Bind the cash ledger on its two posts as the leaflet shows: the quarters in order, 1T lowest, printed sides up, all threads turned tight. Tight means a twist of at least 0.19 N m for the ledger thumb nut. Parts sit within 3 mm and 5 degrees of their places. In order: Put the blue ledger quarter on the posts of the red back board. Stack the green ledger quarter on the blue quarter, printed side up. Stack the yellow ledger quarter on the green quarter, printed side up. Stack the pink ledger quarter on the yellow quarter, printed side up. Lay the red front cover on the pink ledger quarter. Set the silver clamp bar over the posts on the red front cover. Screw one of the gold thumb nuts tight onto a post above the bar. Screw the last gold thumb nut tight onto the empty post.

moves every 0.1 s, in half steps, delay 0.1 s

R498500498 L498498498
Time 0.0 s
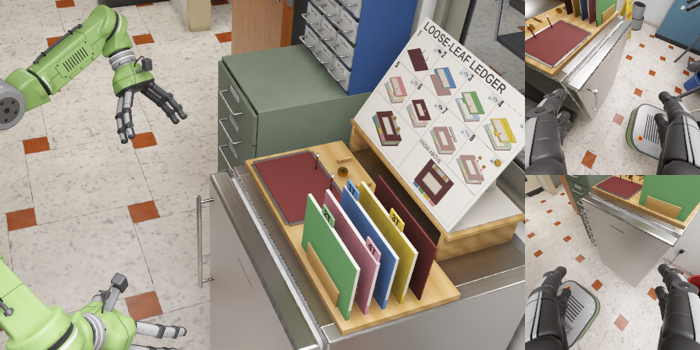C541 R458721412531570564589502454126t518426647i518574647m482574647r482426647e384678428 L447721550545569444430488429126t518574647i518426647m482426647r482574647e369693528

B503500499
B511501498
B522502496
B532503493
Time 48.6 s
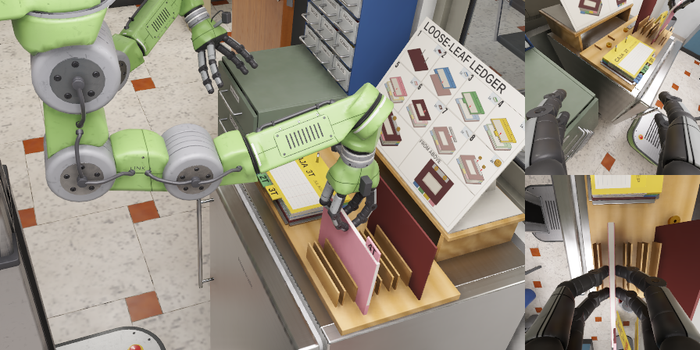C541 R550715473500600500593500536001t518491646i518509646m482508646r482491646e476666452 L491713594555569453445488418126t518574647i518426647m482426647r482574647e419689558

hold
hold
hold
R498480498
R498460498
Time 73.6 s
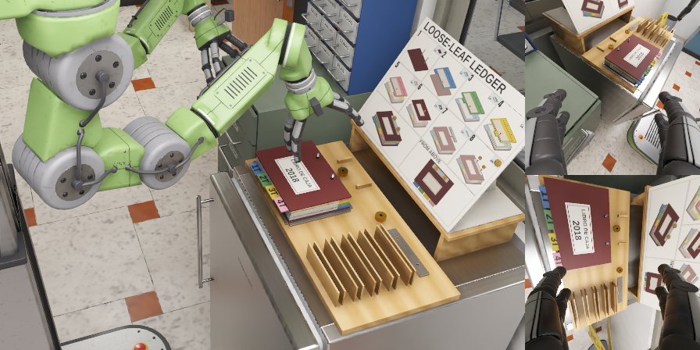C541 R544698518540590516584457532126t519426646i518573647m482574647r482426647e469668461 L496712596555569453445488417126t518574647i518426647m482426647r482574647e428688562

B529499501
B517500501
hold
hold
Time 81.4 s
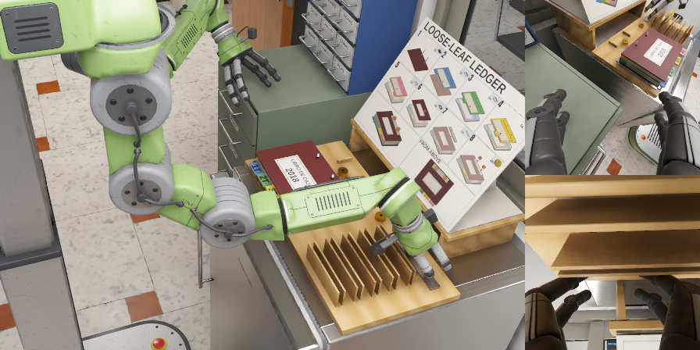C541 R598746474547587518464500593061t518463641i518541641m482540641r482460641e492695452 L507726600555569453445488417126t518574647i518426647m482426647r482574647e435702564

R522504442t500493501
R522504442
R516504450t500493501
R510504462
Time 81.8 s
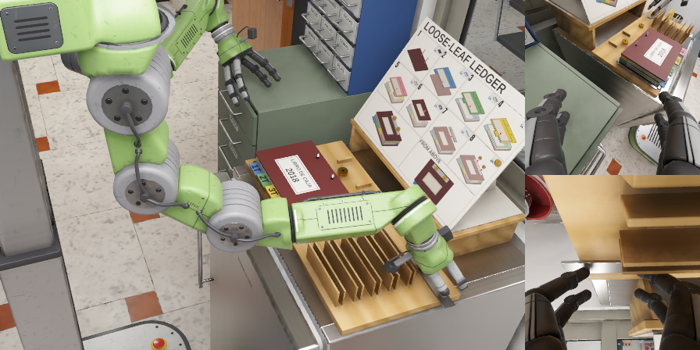C541 R602746463547587518464500593063t518461641i518540641m482540641r482460641e496694449 L507726600555569453445488417126t518574647i518426647m482426647r482574647e435702564

R506502478t500494501
Ri500501500
hold
Ri500502500
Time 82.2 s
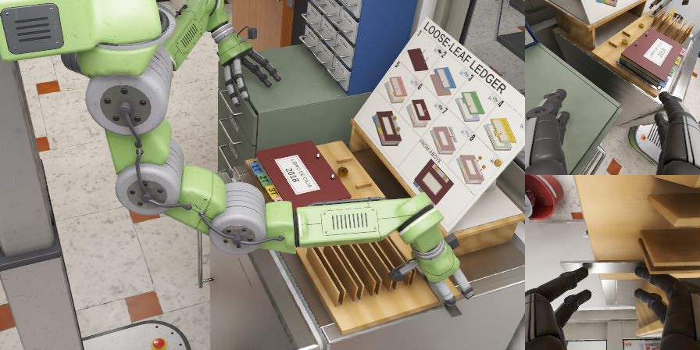C541 R603746461547587518464500593063t518459641i518539641m482540641r482460641e497693448 L507726600555569453445488417126t518574647i518426647m482426647r482574647e435702564

hold
R498500498t500500498i500499496m500497496r500503496
R498488498t500506493i500493489m500492489r500508489
R498472498t500513490i500488490m500488490r500512490
R496460498500508504500i500489493m500489493r500511493
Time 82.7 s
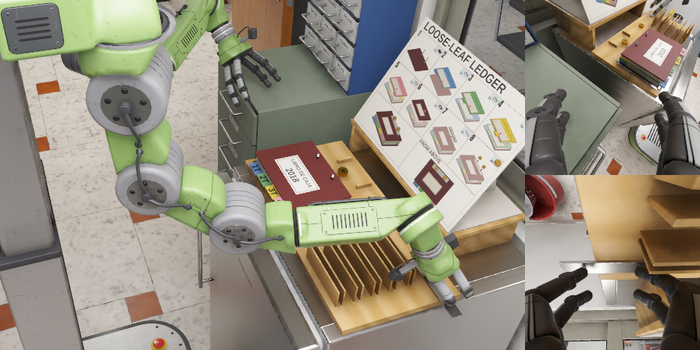C541 R603745460546587518464500593060t518460639i518536637m482536637r482464637e497693448 L507726600555569453445488417126t518574647i518426647m482426647r482574647e435702564

R494462498500516510500t500507495i500496498m500497498r500503498
R496474498500522516500t500503499i500496500m500496500r500504500
R496490498500526520500t500503499i500498500m500498500r500502500
R496496498502528522500t500499503i500490497m500489497r500510497
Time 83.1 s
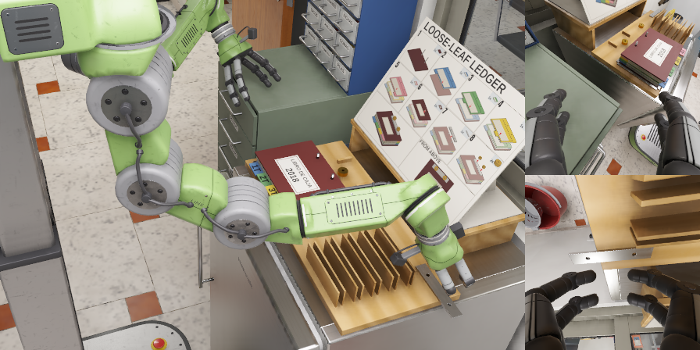C541 R602738460541590512477497597038t518473631i518526631m482527631r482473631e501689449 L507726600555569453445488417126t518574647i518426647m482426647r482574647e435702564

R494496496502530522500t500502500i500499500m500499500r500501500
R494494496500528520500m500501500
R494494496500528520500
R494496496500528520500
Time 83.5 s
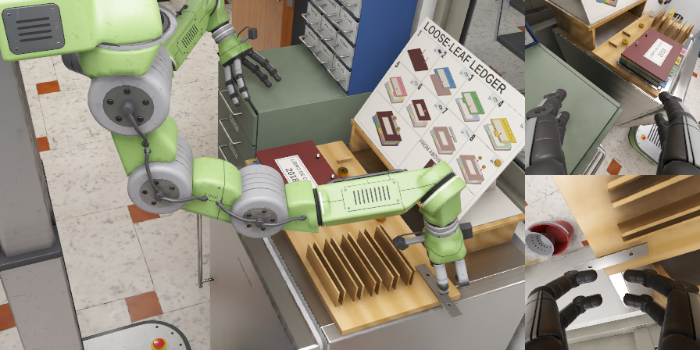C541 R601738459530595506497495600033t518474631i518523630m482523630r482477630e506684450 L507726600555569453445488417126t518574647i518426647m482426647r482574647e435702564

R494496496500528520500e538472506
R494496494500528520500
R496496494500530520500
R494496494500530522500
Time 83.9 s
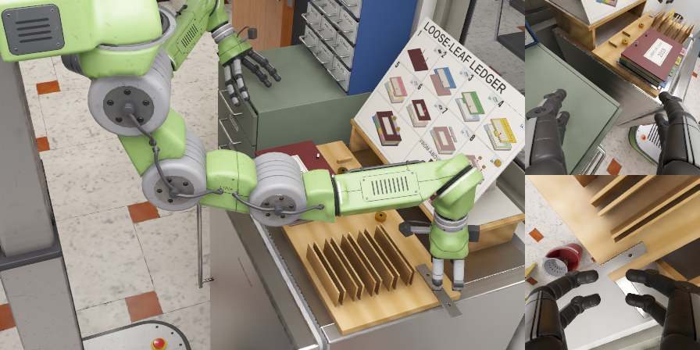C541 R600737458514599501522496597033t518475631i518525630m482525630r482475631e515676452 L507726600555569454445488417126t518574647i518426647m482426647r482574647e435702564

R494496496500528520500
R496500498502530514500
R498502498502534508500
R498506498500534504500
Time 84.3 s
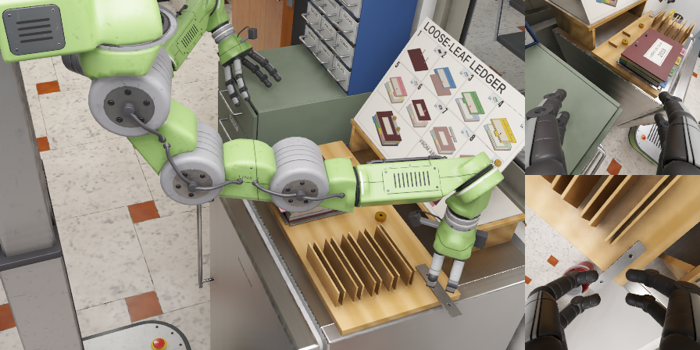C541 R599737458501600500545499589033t518475631i518525630m482525630r482475631e522669452 L507726600555569453445488417126t518574647i518426647m482426647r482574647e435702564

R498506498500534500500
R498508500500534500500
R498508500500536500500
R498508500500536500500
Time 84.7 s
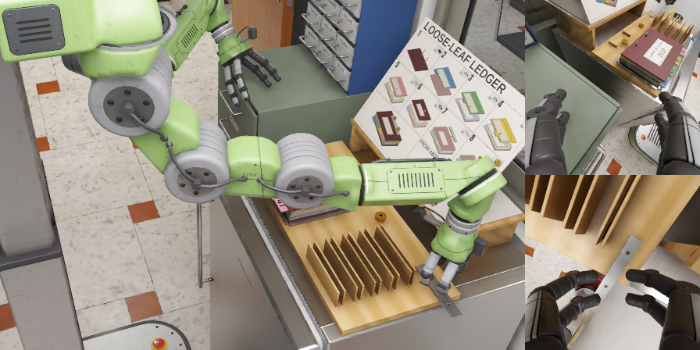C541 R599739457500600500564500577033t518475631i518525630m482525630r482475631e522668452 L507726600555569453445488417126t518574647i518426647m482426647r482574647e435702564

R500508500500534498500
R500508500500534498500
R498508498500534500500
R498506498500532500500
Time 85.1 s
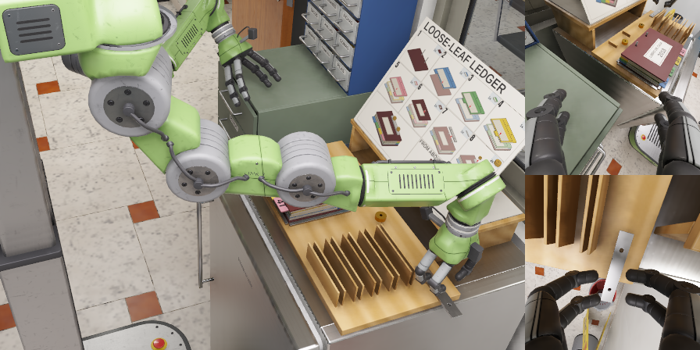C541 R600741458500600500582500557033t518475631i518525630m482525630r482475631e523668452 L507726600555569453445488417126t518574647i518426647m482426647r482574647e435702564

R498504500500528500500
R498504500500520500500
R498502500500512500500
hold
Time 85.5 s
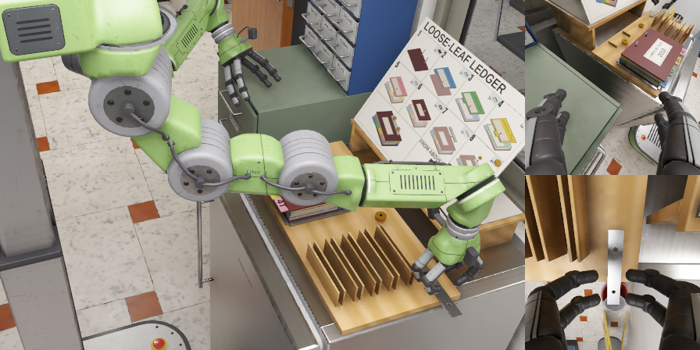C541 R600743458500600500592500538033t518475631i518525630m482525630r482475631e524667452 L507726600555569453445488417126t518574647i518426647m482426647r482574647e435702564

hold
hold
hold
R500512500500502498500
R502526500500504498500
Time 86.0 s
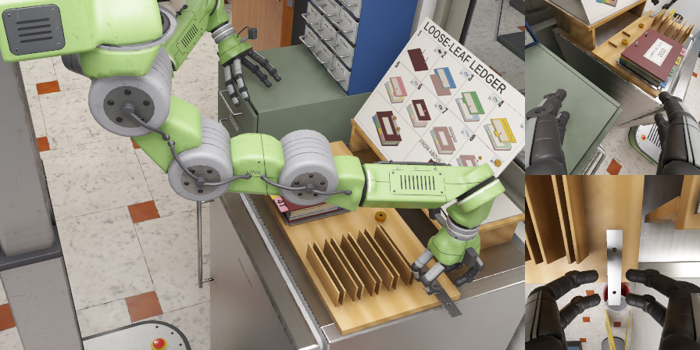C541 R600743458500600500593500536033t518475631i518525630m482525630r482475631e524667452 L507726600555569453445488417126t518574647i518426647m482426647r482574647e435702564

R502528500
R500526500
R498522500
R496520500
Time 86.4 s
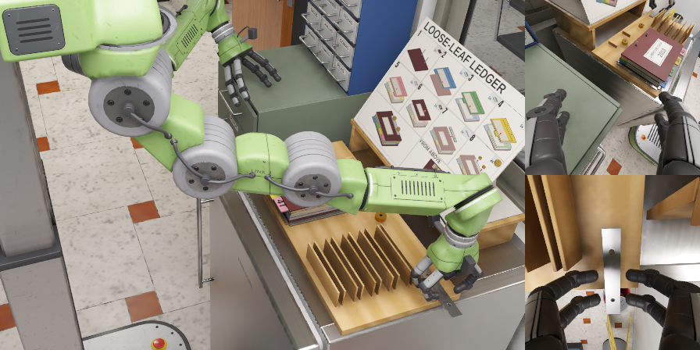C541 R601749458500600500594500534033t518475631i518525630m482525630r482475631e525668452 L507726600555569453445488417126t518574647i518426647m482426647r482574647e435702564

hold
hold
R496500498
hold
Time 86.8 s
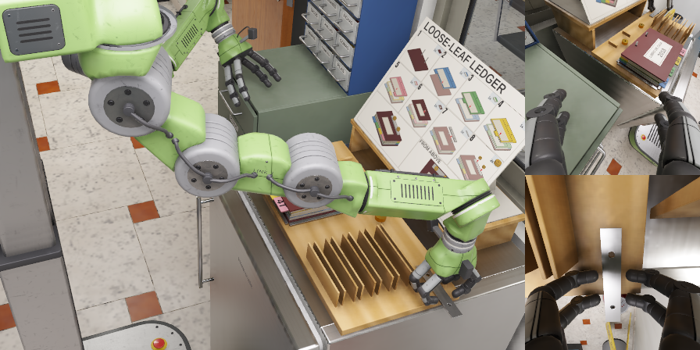C541 R601752458500600500594500535033t518475631i518525630m482525630r482475631e526669452 L507726600555569453445488417126t518574647i518426647m482426647r482574647e435702564

hold
R498502500500502500500
R498504500
hold
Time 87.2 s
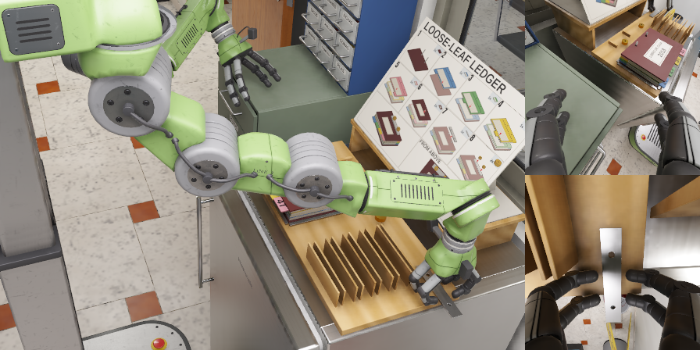C541 R601752458500600500594500534034t518475631i518525630m482525630r482475630e526669452 L507726600555569453445488417126t518574647i518426647m482426647r482574647e435702564

hold
Rr500499500
R496500500t500503500i500498500m500497500r500502500
Rt500509500i500492500m500492500r500508500
Rt500502499i500496499m500496499r500504499
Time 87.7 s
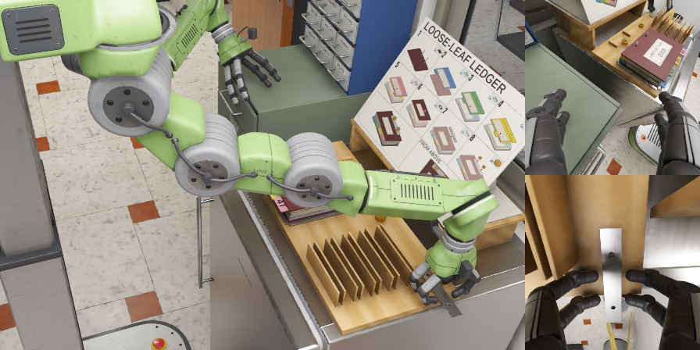C541 R600752458500600500594500534031t518476631i518524630m482524630r482476630e526669452 L507726600555569453445488417126t518574647i518426647m482426647r482574647e435702564

R498498498t500507496i500488494m500488494r500512494
R498498498t500512493i500481489m500481489r500519489
Rt500514493i500480489m500480489r500520489
Rt500511495i500482491m500482491r500518491
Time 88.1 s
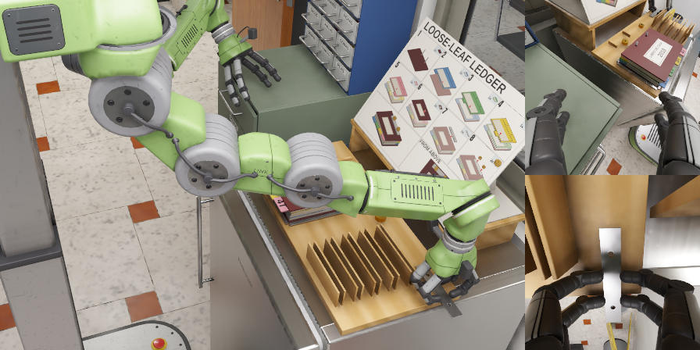C541 R601752458500600500594500534019t518482628i518517628m482517628r482483628e526669452 L507726600555569453445488417126t518574647i518426647m482426647r482574647e435702564

Rt500512494i500481490m500481490r500519490
Ri500481489m500481489r500519489
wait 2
R496498500
R496492500
R498484500
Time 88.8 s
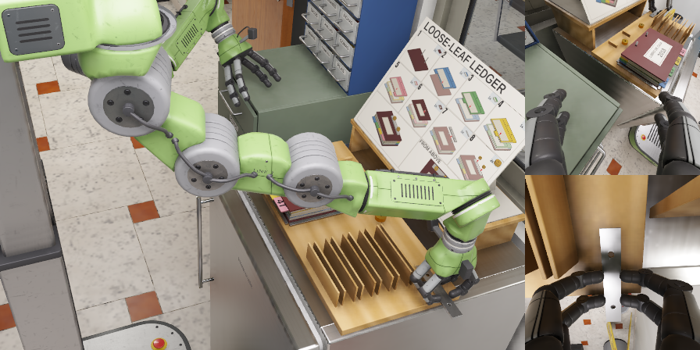C541 R601752458500600500594500534018t518482629i518517629m482517629r482483629e526669452 L507726600555569453445488417126t518574647i518426647m482426647r482574647e435702564

R498472500
R496460500e496496500
R496448502e496494500
R494440506e498484502 Le502500502
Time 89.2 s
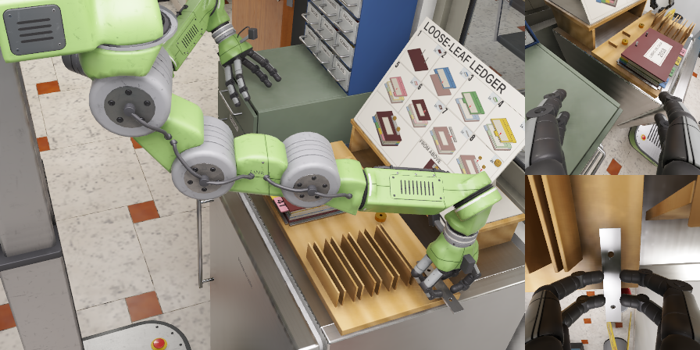C541 R600747458500600500594500534018t518482629i518517629m482517629r482483629e524668452 L507726600555569453445488417126t518574647i518426647m482426647r482574647e435702564

R490442514502502502500
R480460532502508502500
R470476552500512500500
R462488562500514502500
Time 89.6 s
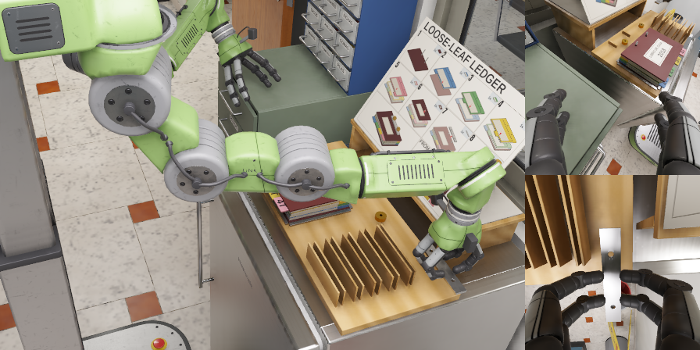C541 R598735463500600501595499530018t518482629i518517629m482517629r482483629e519666455 L507726600555569453445488417126t518574647i518426647m482426647r482574647e435702564

R460494566500516502500
R458498568500516500500
R458498568500516500500
R460498566500516502500
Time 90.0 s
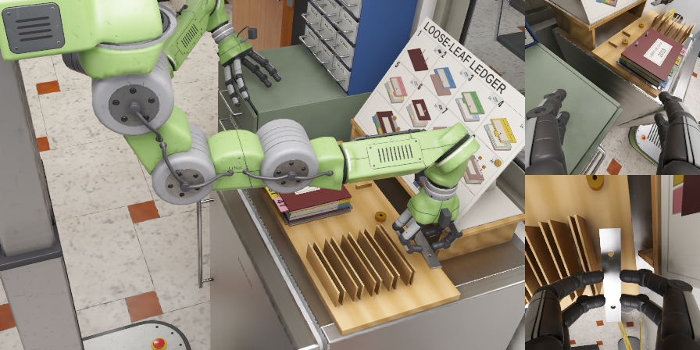C541 R589734478501600500598499519018t518482630i518517629m482517629r482483629e513668461 L507726600555569453445488417126t518574647i518426647m482426647r482574647e435702564

R460498566500514502500
R460498566502514500500
R460498566502512500500
R458498566500508502500
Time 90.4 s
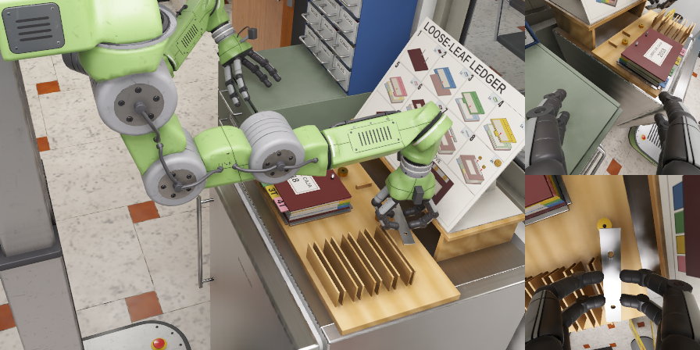C541 R581734493501600500600499507018t518482630i518517629m482517629r482483629e507668467 L507726600555569453445488417126t518574647i518426647m482426647r482574647e435702564

R458498568500502502500e486502528
R460498566502494500500e484506528
R460498566502488500500e486504528
R460496566500484500500
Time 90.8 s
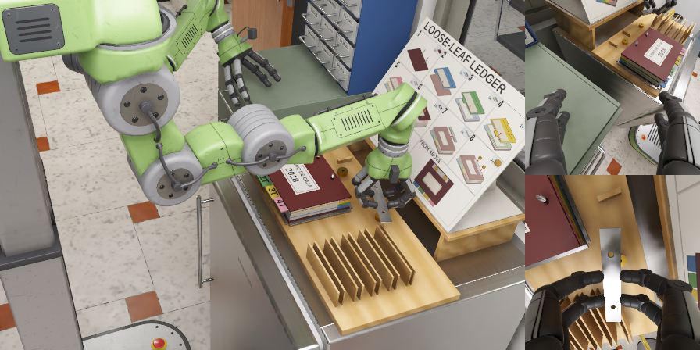C541 R572734509500600500600500508018t518482630i518517629m482517629r482483629e503668473 L507726600555569453445488417126t518574647i518426647m482426647r482574647e435702564

R460496566500484500500
R460498566502484500500
R460498564502484500500
R460498564500482500500
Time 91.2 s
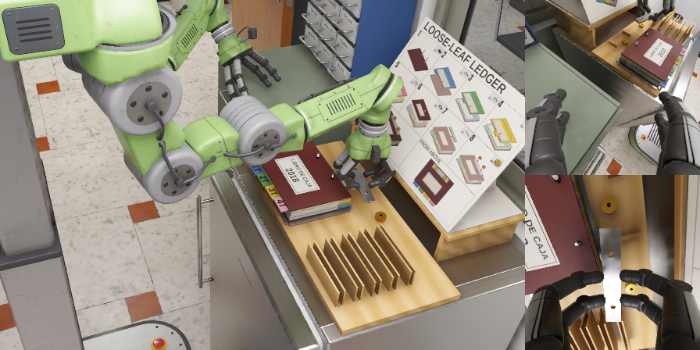C541 R564734524500600500598500520018t518482630i518517629m482517629r482483629e500668479 L507726600555569453445488417126t518574647i518426647m482426647r482574647e435702564

R462496564500482502500
R466496558502486502500
R470496548502488500500e494504526 Le502498502
R476498532502490500500e496510518
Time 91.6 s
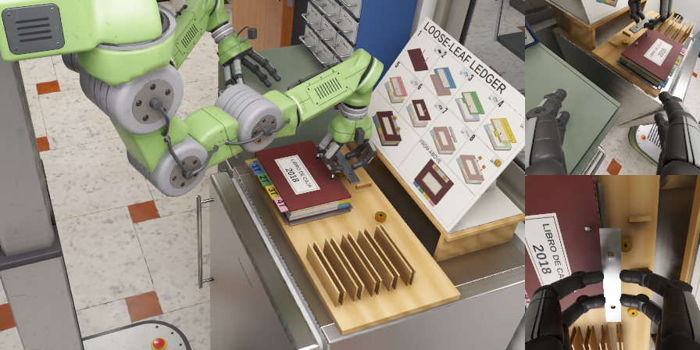C541 R557734536500600500595500531018t518482630i518517629m482517629r482483629e499666485 L507726600555569453445488417126t518574647i518426647m482426647r482574647e435702564

R486498520502494500500e498510512 Le502498502
R494498508
hold
hold
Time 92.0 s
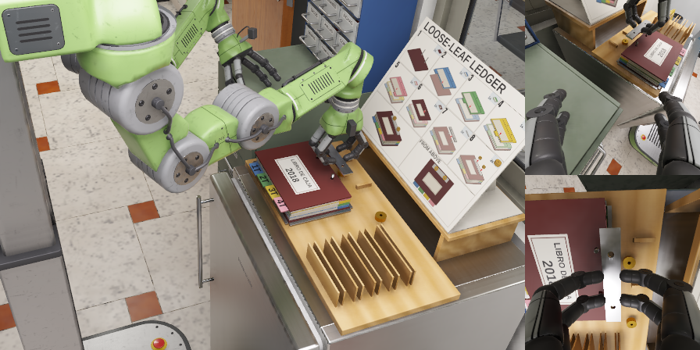C541 R554734542500600500594500535018t518482630i518517629m482517629r482483629e498668488 L507726600555569453445488417126t518574647i518426647m482426647r482574647e435702564

hold
hold
hold
R498496496
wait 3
R488502494
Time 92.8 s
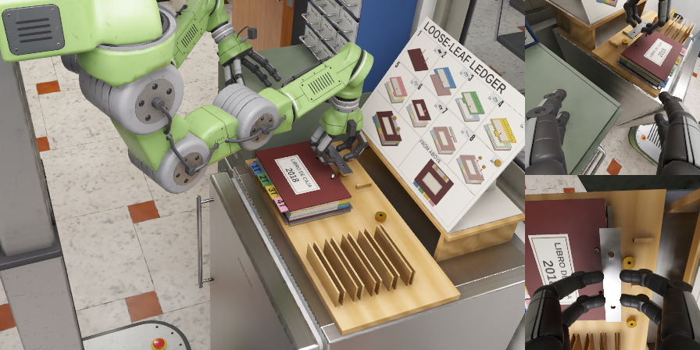C541 R554734542500600500594500535018t518482630i518517629m482517629r482483629e498668487 L507726600555569453445488417126t518574647i518426647m482426647r482574647e435702564

R478506490
R474510488
R478510488
R486512492
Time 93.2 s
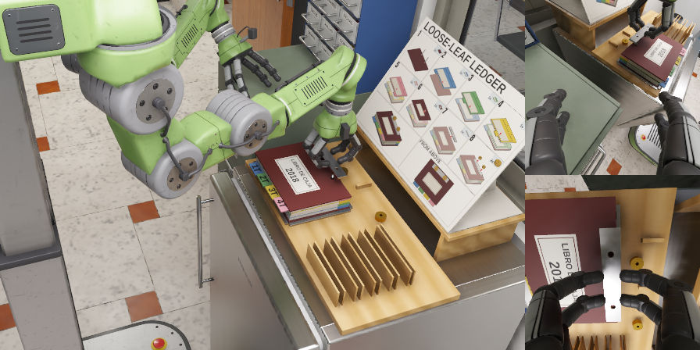C541 R549736540500600500594500535018t518482630i518517629m482517629r482483629e495671485 L507726600555569453445488417126t518574647i518426647m482426647r482574647e435702564

R494512496
R498512498
R500512498
R500512498
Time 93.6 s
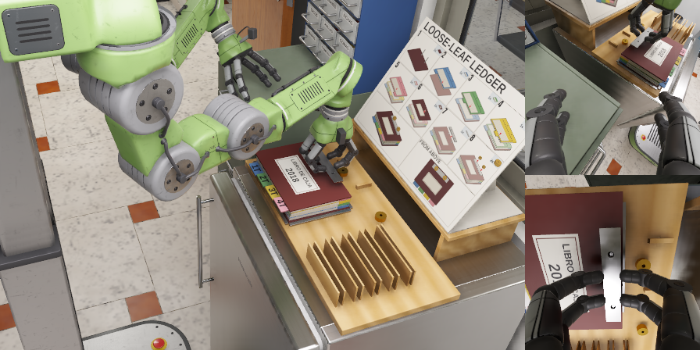C541 R549739540500600500594500535018t518482630i518517629m482517629r482483629e494672485 L507726600555569453445488417126t518574647i518426647m482426647r482574647e435702564

R498512496
hold
R498506496
hold
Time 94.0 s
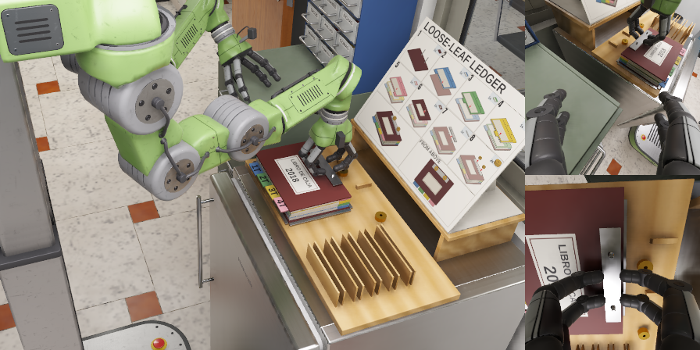C541 R549741540500600500594500535018t518482630i518517629m482517629r482483629e494673485 L507726600555569453445488417126t518574647i518426647m482426647r482574647e435702564

hold
Rt501509495i499485491m499486492r499515491
Rt500503499i500495498m500495498r500506498
Rt500499500i500501500m500501500r500499500
Rt500498500
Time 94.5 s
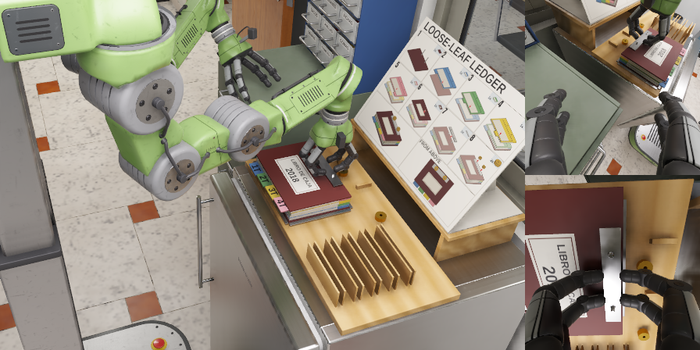C541 R549741540500600501594500535018t518482630i518517629m482517629r482483629e494673485 L507726600555569453445488417126t518574647i518426647m482426647r482574647e435702564

Rt500497500i500502500m500502500r500498500
Rt500496500i500505500m500504500r500496500
Rt500496501i500506501m500505501r500495501
Rm500505501
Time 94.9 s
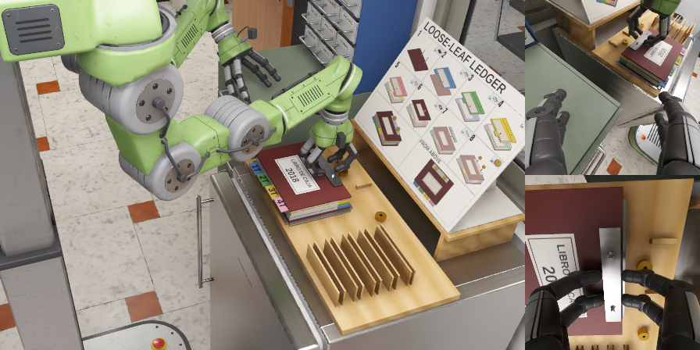C541 R549741540500600500594500535025t518479630i518520629m482520629r482480629e494673485 L507726600555569453445488417126t518574647i518426647m482426647r482574647e435702564

Rr500497501
Rt500499500
hold
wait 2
R498488498
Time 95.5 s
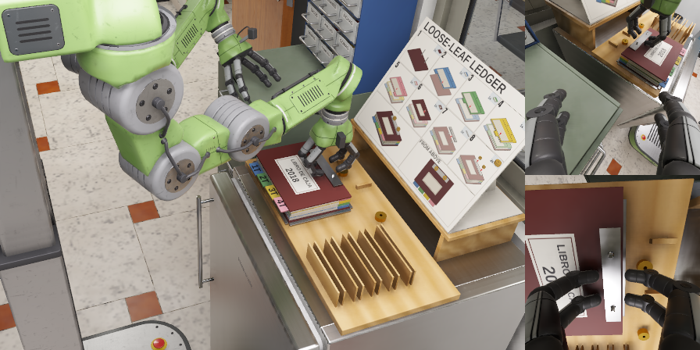C541 R549741540500600500594500535031t518476630i518523630m482524630r482476630e494673485 L507726600555569453445488417126t518574647i518426647m482426647r482574647e435702564

R498474498
R498460496
R498454496
R500460498
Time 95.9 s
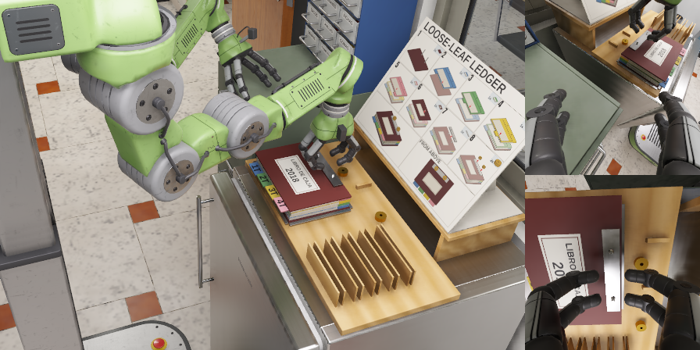C541 R549733540500600501594500535031t518476630i518523630m482524630r482476630e494670484 L507726600555569453445488417126t518574647i518426647m482426647r482574647e435702564

R500472498
R498486498
R498494496
hold
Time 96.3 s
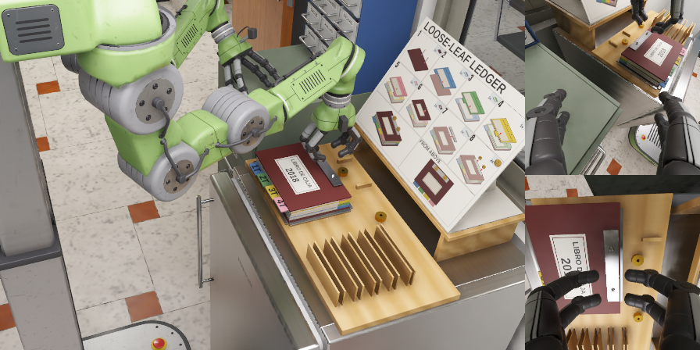C541 R549730540500600500594500535031t518476630i518523630m482524630r482476630e494668485 L507726600555569453445488417126t518574647i518426647m482426647r482574647e435702564

hold
Ri500501501m500501501
Rt500494506i500506506m500506506r500494506
Rt500483513i500522515m500521515r500479515
Rt500467516i500539516m500538516r500461516
Rt500460511i500543510m500542510r500457510
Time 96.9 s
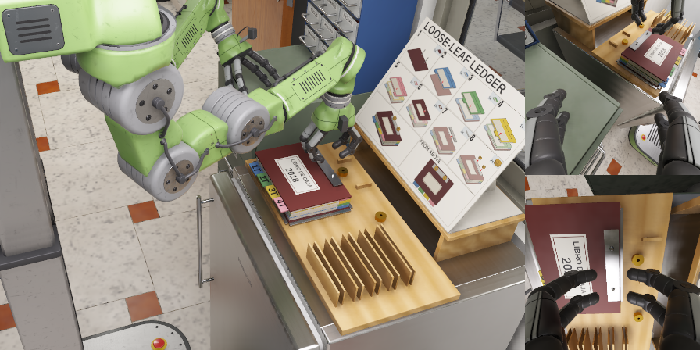C541 R549730540500600500594500535045t518470637i518531637m482531637r482469637e494668485 L507726600555569453445488417126t518574647i518426647m482426647r482574647e435702564

Ri500529502
Rt500482499i500514499m500515499r500486499
Ri500504499r500496499
hold
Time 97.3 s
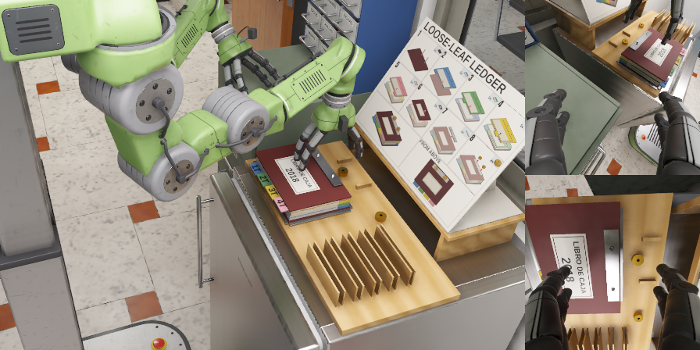C541 R549730540500600500594500535126t518428647i518573647m482573647r482427647e494668485 L507726600555569453445488417126t518574647i518426647m482426647r482574647e435702564

R500500498500498500500t500504500i500497500m500497500r500502500
R504500494500494500500t500511500i500492500m500491500r500508500
R510498486500488500500t500512500i500488500m500488500r500511500
R518498478500480500500t500510499i500489499m500489499r500510499
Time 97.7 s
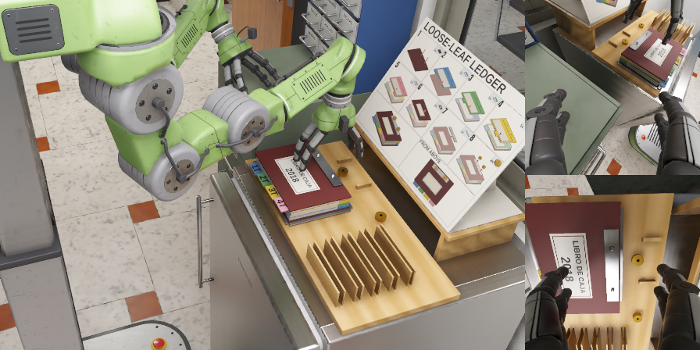C541 R549730540500600500593500537123t518432647i518570647m482570647r482429647e494668485 L507726600555569453445488417126t518574647i518426647m482426647r482574647e435702564

R524500472500472500500t500506499i500489499m500490499r500510499
R530500470500468498500t500505500i500489500m500489500r500511500
R532498468500466498500t500504500i500488500m500488500r500512500
R532498466500464500500t500505500i500487500m500487500r500512500
